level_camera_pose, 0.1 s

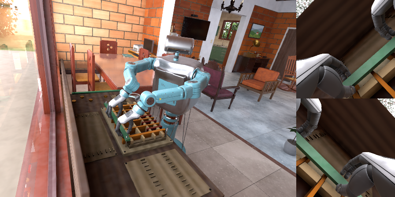R -139 520 865, -1 100 1, -88 0 -48, 24, tips 15 26 124, 24 65 125, 7 65 125. L -60 521 711, -1 100 1, 89 0 45, 23, tips 15 -26 125, 24 -63 125, 7 -63 125. Base. Camera 586, 5 40 92, 99 -13 0
R465630466499600501412500452024t500500500i500500500m500500500 L485630428499600501589500545023t500500500i500500500m500500500 B500500500

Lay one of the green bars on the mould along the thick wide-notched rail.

R461626474499600500417500444035t500495500i500507500m500507500 L488621429499600501588500547037t500507500i500490500m500488500
